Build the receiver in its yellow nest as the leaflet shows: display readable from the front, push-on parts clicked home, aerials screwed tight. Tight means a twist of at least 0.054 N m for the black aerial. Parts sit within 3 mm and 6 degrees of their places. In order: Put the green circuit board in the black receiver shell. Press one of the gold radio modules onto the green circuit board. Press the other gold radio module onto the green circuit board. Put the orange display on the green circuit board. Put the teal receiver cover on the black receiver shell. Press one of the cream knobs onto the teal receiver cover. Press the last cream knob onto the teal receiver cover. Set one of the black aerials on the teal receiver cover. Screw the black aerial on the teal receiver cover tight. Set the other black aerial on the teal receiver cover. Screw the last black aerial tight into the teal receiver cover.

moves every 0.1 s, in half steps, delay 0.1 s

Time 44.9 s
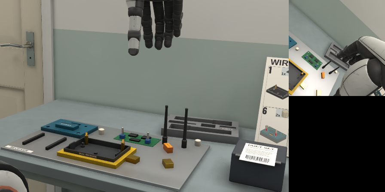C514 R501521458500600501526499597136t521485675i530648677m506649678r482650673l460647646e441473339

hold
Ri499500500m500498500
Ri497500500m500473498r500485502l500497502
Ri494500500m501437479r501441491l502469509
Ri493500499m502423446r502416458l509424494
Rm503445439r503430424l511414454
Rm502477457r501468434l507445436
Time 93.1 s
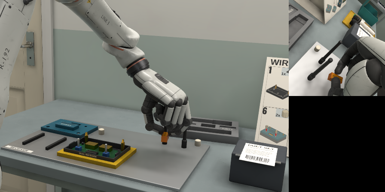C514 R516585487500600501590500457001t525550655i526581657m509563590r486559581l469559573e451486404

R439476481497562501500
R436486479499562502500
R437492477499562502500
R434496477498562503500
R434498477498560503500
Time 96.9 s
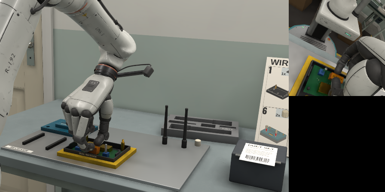C514 R470593471500600501448501415001t524550654i529581657m509564590r486561580l469559572e452490411

R498518499500500500500
R499518497
R501518498
R501520498
hold
R501520498
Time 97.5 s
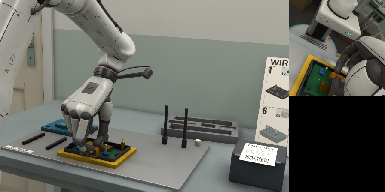C514 R470594471501600502447502415001t524550653i529581657m509564589r486561579l469559572e452490411

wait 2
R501514498
R499506497
R499502497
R501500498t502512495i500486493
R501500498t501504498i500496497
Rt500499499i500501499
Rt501498500
Rt500497500i500502500
Ri500502500
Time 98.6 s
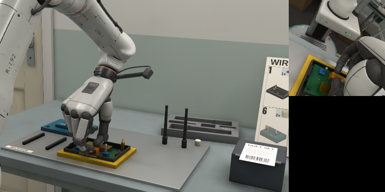C514 R470594471500600501447501415002t524549653i528582656m509564589r486561579l469559572e452490411

Rt500499500
Rt500501500i499503500m500499503r500499502l500499502
Rt500500501i498502500m500498509r500496505l501498505
Rt501500501i498502500m500497511r500497509l502496506
Rt501499501i498501500m500498510r500499506l501498507
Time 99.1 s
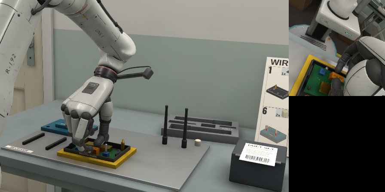C514 R470594471500600501447501415005t524548654i527586656m509562597r486558585l469557577e452490411

Rm500500507r500500503
Rr500500503l500500504
R499496497500498500500
R500482500500486500500r500500503l501500502
R497466505500470500500t500497500i499503500r500500503l501500502
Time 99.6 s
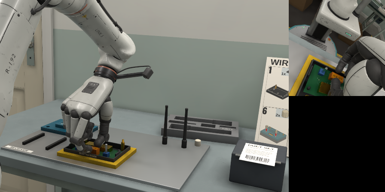C514 R470593471500600501451501413005t524547654i525587657m509562604r486558590l470556583e452490411

R492464514500454500500t500491500i499508500m499500501
R486474522500442500500t500490500i499509500r500499502
R484482530498436499500m500500501
R480490532498434499500m500500501
R482494533498434499500
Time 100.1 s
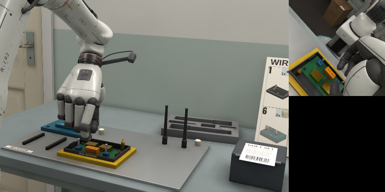C514 R466586478499600501503501400020t524537654i524596657m509562605r486557593l470556584e444490413

R482496533499434497500
R482498533501436498500
R479500534500434500500
R482502533500436500500
R482502533501436498500
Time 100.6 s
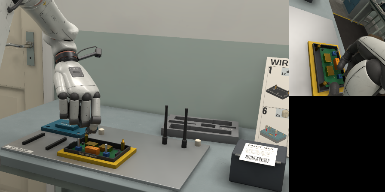C514 R461586488499600499562500421021t524537654i524596657m509562605r486557593l470556584e436489413

R482500533503434499500
R480500532503434499500
R483502532503434499500
R482502533503436499500
R483500532502436501500
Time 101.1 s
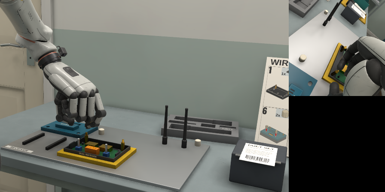C514 R455587497500600499596500472021t524537654i524596657m509562605r486557593l470556584e431485406

R482500533502434501500
R483500532503434499500
R483502532503436499500
R482500533503434502500
R482502533503434502500
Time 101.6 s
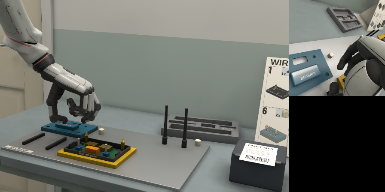C514 R450588507500600498594500535021t524537654i524596657m509562605r486557593l470556584e431481398

R483502532503436502500
R483502532503436502500
R483502532503434502500
R483502532502436504500
R485502531502450504500
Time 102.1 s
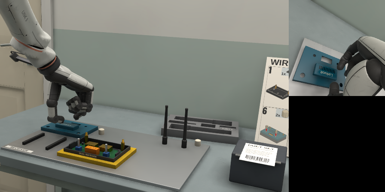C514 R444589516501600498556501583021t524537654i524596657m509562605r486557593l470556584e434479394

R489504526503466502500
R494504517503484502500
R499502506502496504500
R500502500
hold
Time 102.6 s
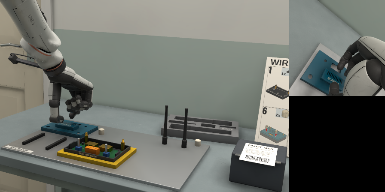C514 R442591521500600499542501591021t524537654i524596657m509562605r486557593l470556584e435480396

R501498498502500501500
hold
R502498497
R499504497
R498508496500502500500
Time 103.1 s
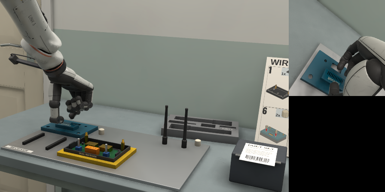C514 R442591521500600500542500591021t524537654i524596657m509562605r486557593l470556584e435480396

R498508496
R499508497
R499508497
R501508498
R501504498
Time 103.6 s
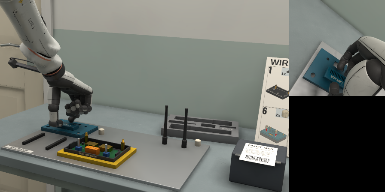C514 R442594521500600500542500591021t524537654i524596657m509562605r486557593l470556584e435480397

hold
hold
Rt500505500i500497500
Rt500507500i500495500
Ri500495500
Rt500502500i500495500
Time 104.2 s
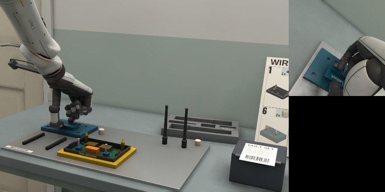C514 R442594521500600500542500591013t524543654i524592657m509561605r486557593l470556584e435480397

Ri501495500
Rt500496500i500499499
Rt500502498i501495497m500500498r500501498l500500499
Rt500505497i501493496m500500495r500500496l500500496
Rt501508497i501491497r500500496
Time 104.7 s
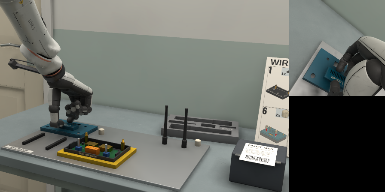C514 R442594521500600500542500591013t524541654i525589656m509561603r486557591l470556583e435480397

Rt501509497m500500495r500500496l501501496
Ri501491497m500500496r500500496l501501497
Rt501511497i502490496m500500496r500500496l501501497
R501500498t501512496i502489496m500500496r499501496l500501497
Rm500500496l500501497
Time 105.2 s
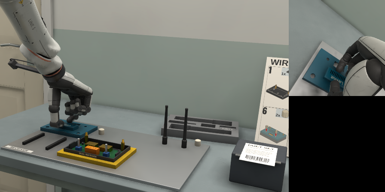C514 R442594521500600500542500591012t524542654i525589656m509562596r486557585l470557577e435480397

Rt501513496i502488495m500501496r499501497l500501497
hold
R499496497t501514495i502487494m500501498r500502498l500501498
R501490498500504500500i502486494m500501498r500502498l500501498
R502472497503520499500
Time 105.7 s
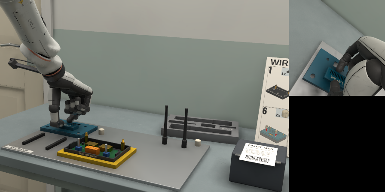C514 R442594521500600500543500590013t524542655i525588657m509563591r486559581l469559574e434480397

R503454495503536499500m500501498r500502498
R505452492500548500500
R509462489498552499500
R512472484498554499500
R515474479501554498500
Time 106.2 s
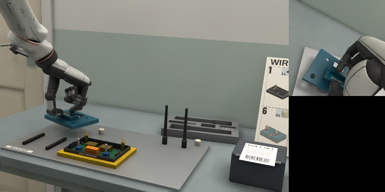C514 R443584518499600501577500564013t524542655i525588657m509564589r486561580l469559573e432480397

R520480475499552497500
R519482474498552499500
R520488472498554499500
R522490472498554499500
R522492472497554501500
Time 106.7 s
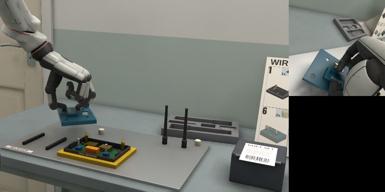C514 R449580512500600501598500519013t524542655i525588657m509564589r486561580l469559573e430483402

R522492472497554501500
R522494472498556499500
R522496472498554499500
R522496472498554499500
R521496471497554501500
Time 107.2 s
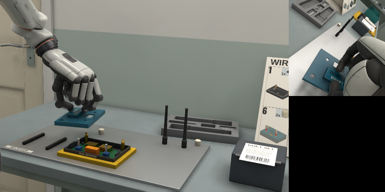C514 R454579505500600501595500468013t524542655i525588657m509564589r486561580l469559573e431487410

R521496471497554501500
R522498472498552499500
R522496472500554500500
R522496472499554502500
R522496472499554502500
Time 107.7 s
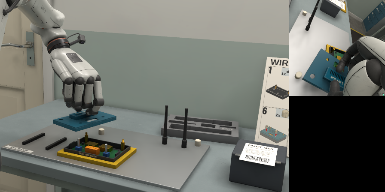C514 R460578498500600501568501427013t524542655i525588657m509564589r486561580l469559573e435492416

R524498470497554501500
R524498470497554501500
R522498472499554502500
R522498472500554500500
R522500469500554500500
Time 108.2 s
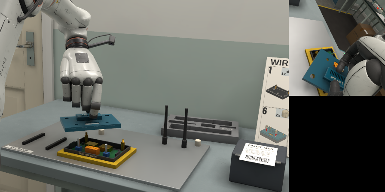C514 R466577490501600501523501403013t524542655i525588657m509564589r486561580l469559573e442495419

R522500469499554502500
R522500472499552502500
R522504472499552502500
R520508472500550500500
R517514477500542500500
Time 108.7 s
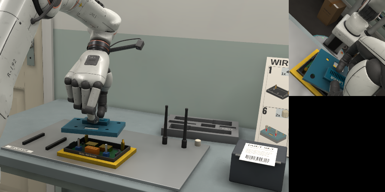C514 R472579483501600500473500404013t524542655i525588657m509564589r486561580l469559573e450495418

R512518481500530500500
R506516490502516501500
R502508497502506501500
R501502498
R499500497
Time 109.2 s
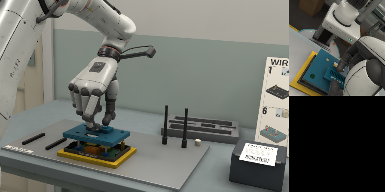C514 R474582481501600500458501409013t524542655i525588657m509564589r486561580l469559573e453495417

hold
hold
R500500496500498500500
R501502494499496497500
R500508496
R499512497
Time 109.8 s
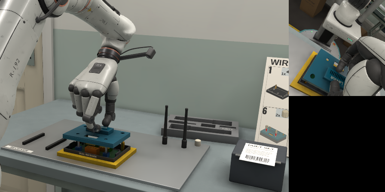C514 R474583480502600500460501408013t524542655i525588657m509564589r486561580l469559573e452494416

R501512498
R501510498
R501508498
R499508497
R499510497
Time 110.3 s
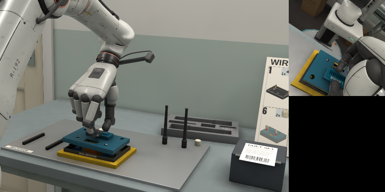C514 R474586480502600500460501408013t524542655i525588657m509564589r486561580l469559573e452495417

R499510497
R501508498
R501506498
R499506497
R499506497
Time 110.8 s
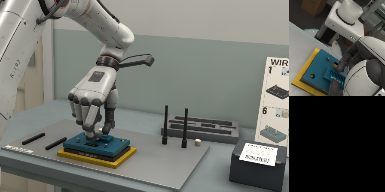C514 R474588480502600500460501408013t524542655i525588657m509564589r486561580l469559573e453495417

hold
R498502499500500500500
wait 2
R498504499t501518492i503484491
R498508499t502519492i504483491
R498512499
R499514497
